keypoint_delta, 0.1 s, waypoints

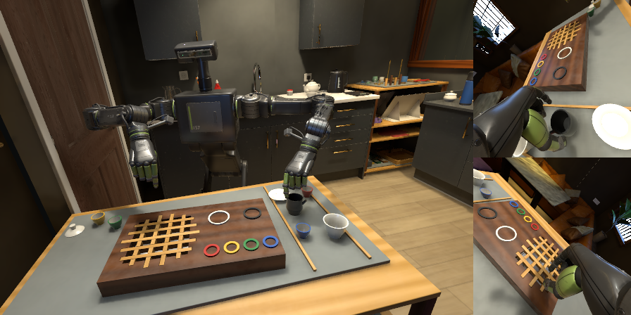R -285 341 655, 1 100 -1, 37 -1 -93, 7, tips 15 31 124, 16 63 126, 7 44 73, -10 41 66, -21 40 59. L 169 429 700, 0 100 0, 70 0 71, 50, tips 15 -3 124, 15 -91 125, 6 -43 74, -10 -40 66, -21 -39 60. Base. Camera 536, -3 39 92, 100 7 0

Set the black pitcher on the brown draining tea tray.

R499500506497500508501501500t500499501i499500500m500500500r500500500l500499501 L503508499497501496503501504t500500500i500500501m500500500r500499499l500500500 B501500500
